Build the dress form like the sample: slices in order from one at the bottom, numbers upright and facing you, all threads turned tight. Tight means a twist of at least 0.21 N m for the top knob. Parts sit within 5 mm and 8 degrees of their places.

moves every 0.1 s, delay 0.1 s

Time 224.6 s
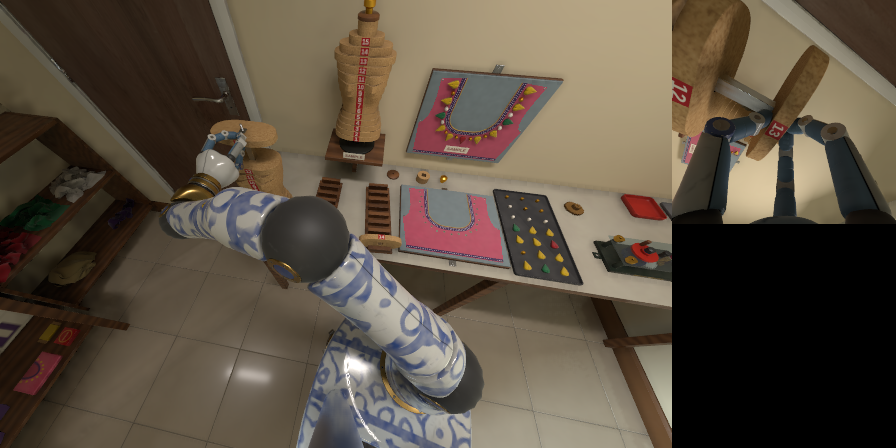C558 R439590371520499598498400500012t500477647i506507643m493507643e493555279

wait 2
Rt500518492i497490496m502490497
R501500500t500499500i499500500m501500500
R500501500i501500500m499500500
Rt500499500i502501500m498501500
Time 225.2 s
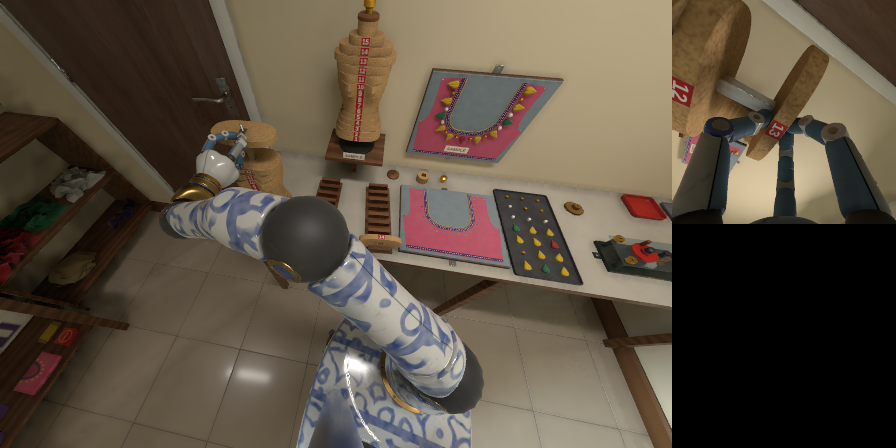C558 R439590371520499598498400500014t500475647i506508644m493507643e493555279

Rt500499500m498501500
R501501500t500498500i503501500m497501500
R501504500t500495499i513505501m488505501
R500508500t500495499i514505502m488505502
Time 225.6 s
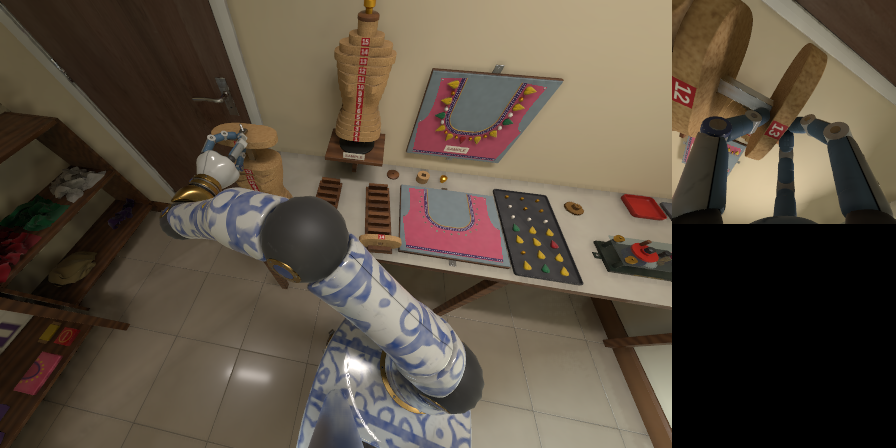C558 R439591371520499598498400500019t500473647i509509643m490509643e493555279

R500514500500500501500i512504502m489504503
R501518500t500499500i507502502m493502502
R501516500t500501500
R500512500m498501501
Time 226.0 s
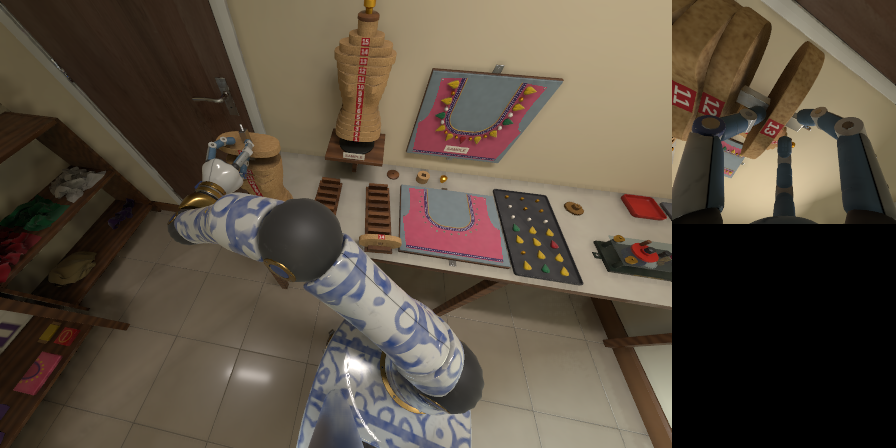C558 R439597371520500598499400500039t500468646i522513646m478513646e491557280

R500507500
hold
hold
Rt500497501
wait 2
R499501494t500496501
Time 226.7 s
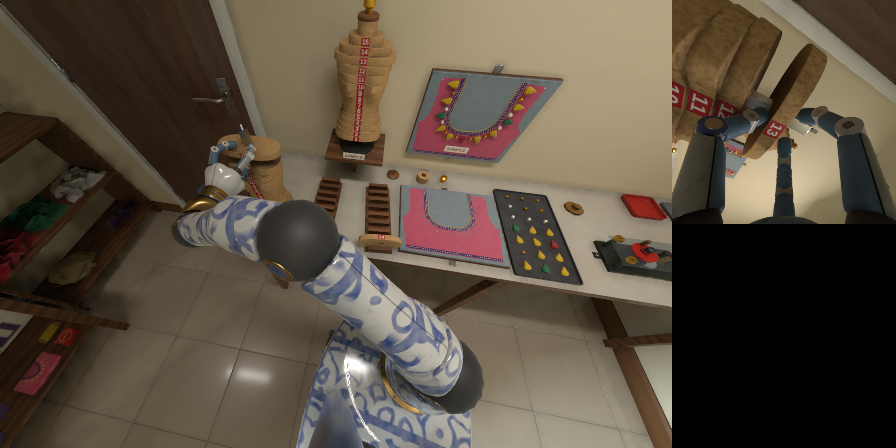C558 R439600371520500598499400500039t500471646i523513646m477514647e490558281

R497502486
R496503481
R497503481500500501500t500501499
R501503484497501501500
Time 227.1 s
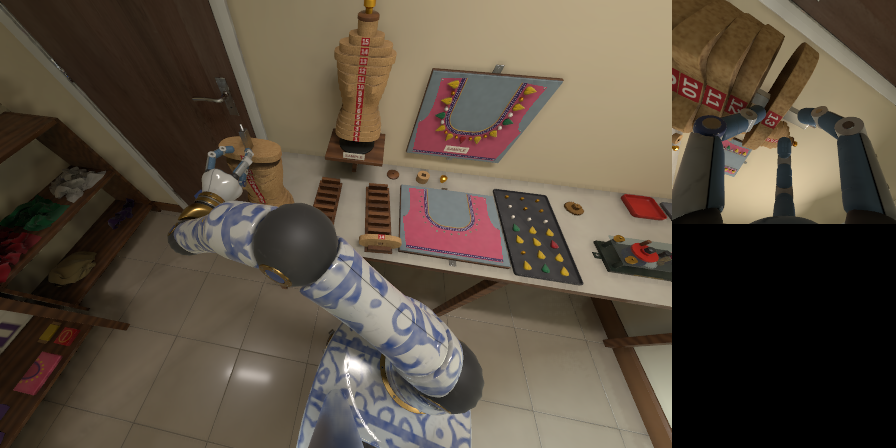C558 R438601366520500598499400500042t500467647i523513646m477514647e489558279

R506503486494501501500t500503499
R512505488490501502500t500504500
R518508489486502502500
R523510490483502502500
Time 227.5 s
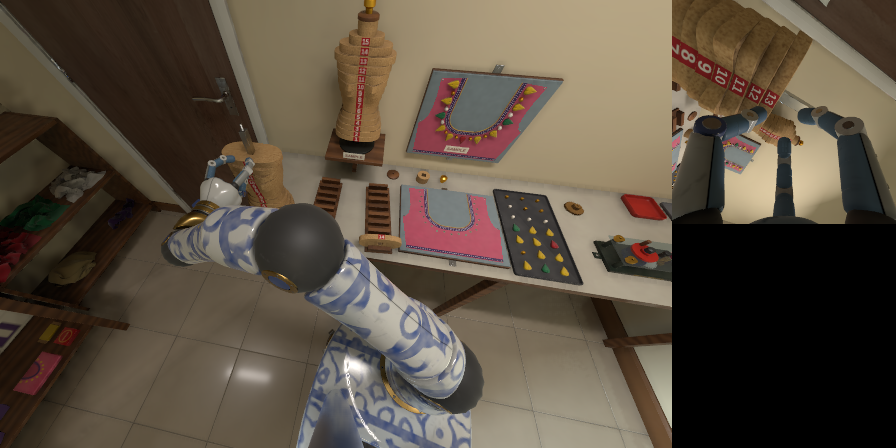C558 R440603359521509597501400508040t500470646i523513646m477514647e492554277

R525511491482502503500t500501500
R526513493482502503500
R526515495481501503500
R528517497481501503500
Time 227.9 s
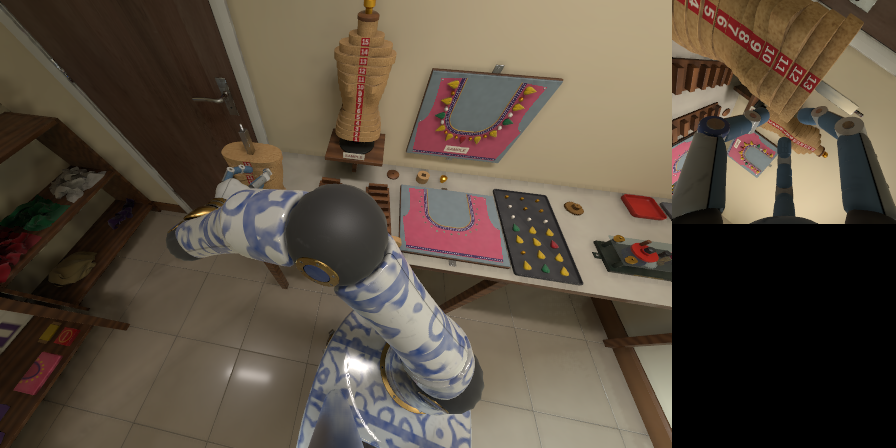C558 R451609355522534592505406533038t500472646i523513646m477514647e503545276

R530519498481501502500
R532521501482501502500
R533524503482501503500
R536527504481501503500
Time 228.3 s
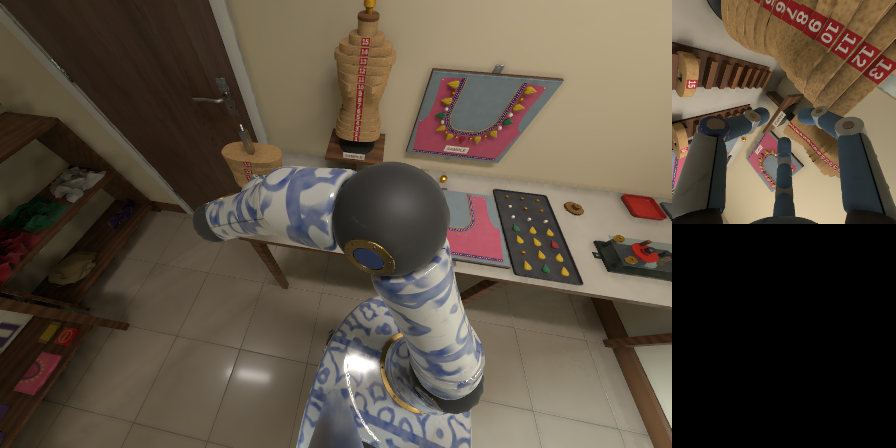C558 R464618354521558579508419558038t500472646i523513646m477514647e514539276

R538528504481500503500
R541528504482499503500
R543529504483499503500
R543528502483499503500
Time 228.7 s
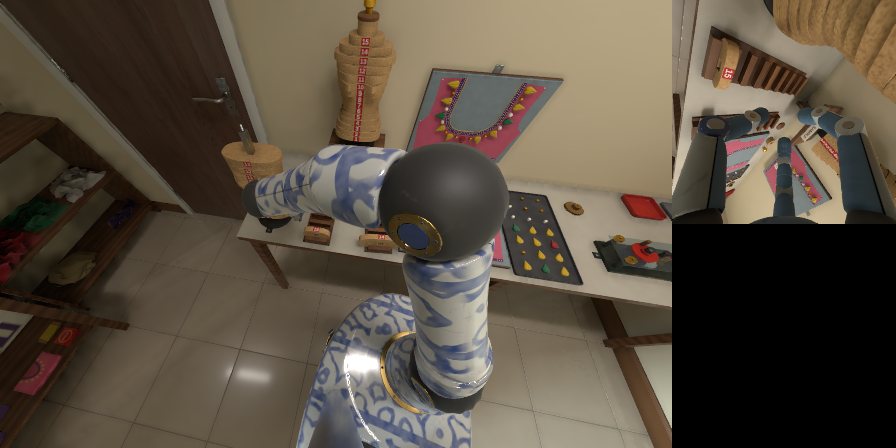C558 R480631355518578560511438578038t500472646i523513646m477514647e524536278

R545526499483499504500
R547524496484499504500
R547522493484498504500
R547520491485498503500
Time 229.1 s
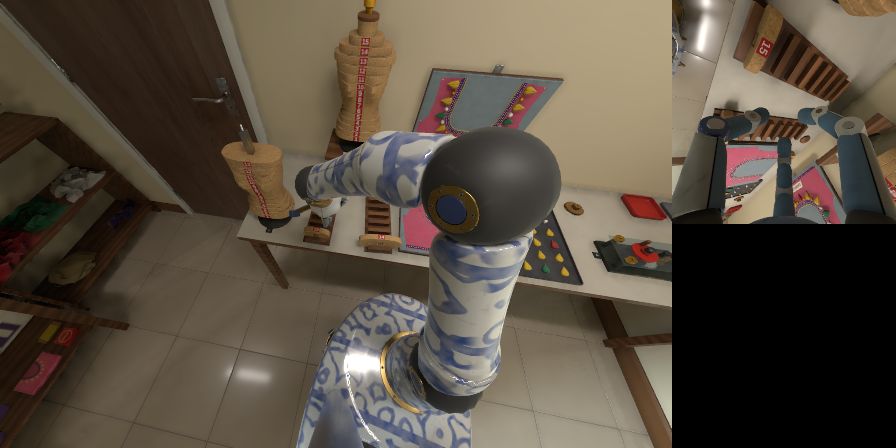C558 R500644354512591539513459591038t500472646i523513646m477514647e533535282

R548518489485498503500
R548517487486498504500e531502509
R548517487487498504500e532504509
R546516487487498503500
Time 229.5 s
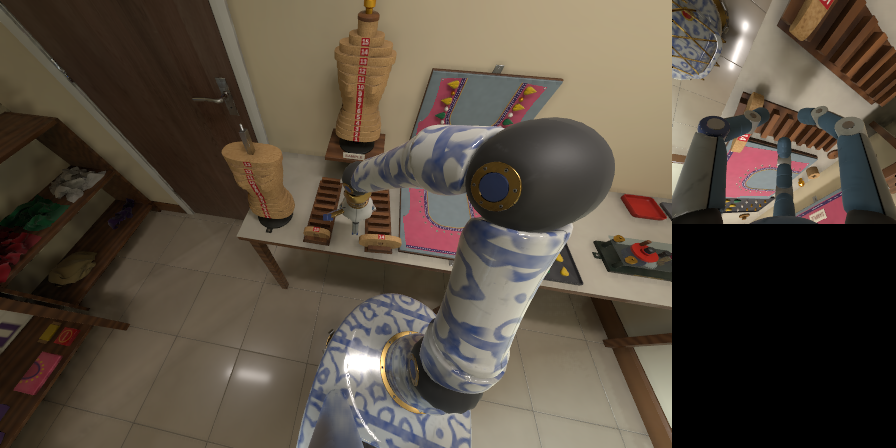C558 R520652349506598518511481598038t500472646i523513646m477514647e546536285

R541515488489498502500
R531511491492498502500
R521508494494499501500
R510504497
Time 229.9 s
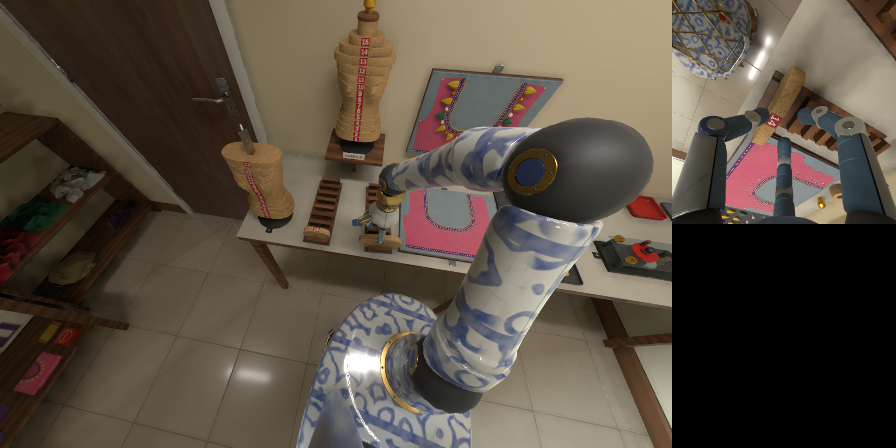C558 R537659343501600503509497600038t500472646i523513646m477514647e556538288

R503501499
hold
hold
hold
R499506500
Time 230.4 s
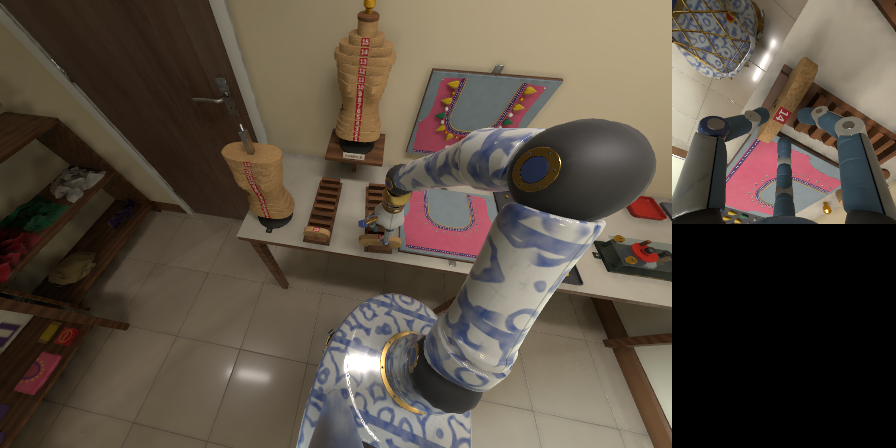C558 R540660342501600500509500600038t500472646i523513646m477514647e558539289

R498513500500500501500
R499515501
R500513500500501500500
R500508500
